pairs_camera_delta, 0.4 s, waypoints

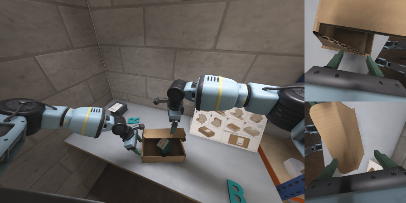R 101 111 546, 0 74 67, 1 -67 74, 110. L -72 267 599, 42 74 53, 1 58 -81, 69. Base. Camera 660, 0 -81 -58

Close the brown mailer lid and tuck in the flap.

R: position x=-8 y=-2 z=+4 rotation rx=-1.2 ry=-2.0 rz=-1.8 | L: position x=+0 y=+0 z=+0 rotation rx=+0.1 ry=-0.2 rz=+0.0 | base forward=+0 left=+0 turn_left=+0.0
